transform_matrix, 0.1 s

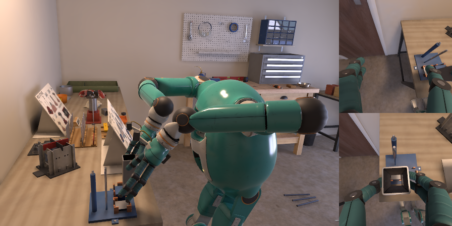R 457 175 1005, 49 -2 -87, -2 -100 1, 45, tips 0 -30 145, 12 31 146, -12 31 147. L 488 389 1059, 64 -11 -76, -17 -98 0, 126, tips 0 75 145, 12 -74 147, -12 -74 147. Base. Camera 562 1065 1463, -25 -92 -29, -97 25 4
right matrix: 0.874 -0.018 0.485 0.457 -0.008 -1.000 -0.021 0.175 0.485 0.014 -0.874 1.005; gripper: 0.045; thumb: 0.000 -0.030 0.145; index: 0.012 0.031 0.146; middle: -0.012 0.031 0.147
left matrix: 0.749 -0.173 0.640 0.488 -0.131 -0.985 -0.113 0.389 0.650 0.001 -0.760 1.059; gripper: 0.126; thumb: 0.000 0.075 0.145; index: 0.012 -0.074 0.147; middle: -0.012 -0.074 0.147
base: 0.000 0.000 0.000

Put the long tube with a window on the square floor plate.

right matrix: 0.874 -0.018 0.486 0.460 -0.009 -1.000 -0.021 0.175 0.486 0.014 -0.874 1.003; gripper: 0.030; thumb: 0.000 -0.004 0.135; index: 0.012 0.010 0.140; middle: -0.012 0.009 0.141
left matrix: 0.749 -0.173 0.640 0.488 -0.131 -0.985 -0.113 0.389 0.650 0.000 -0.760 1.059
